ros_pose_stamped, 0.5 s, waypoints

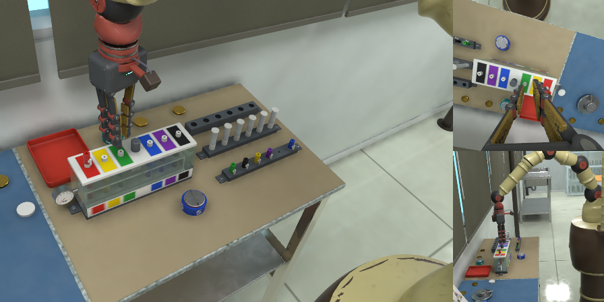R 612 281 200, -1 1 -100, -44 90 1, 21. Camera 0 447 782, 59 -41 -69, -43 -89 16
pose: {position: {x: 0.6119, y: 0.2806, z: 0.2000}, orientation: {x: 0.226, y: -0.974, z: -0.005, w: 0.003}}
gripper: {position: 0.0209}

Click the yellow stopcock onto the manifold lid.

pose: {position: {x: 0.6080, y: 0.0863, z: 0.1582}, orientation: {x: 0.147, y: -0.989, z: 0.000, w: 0.005}}
gripper: {position: 0.0237}
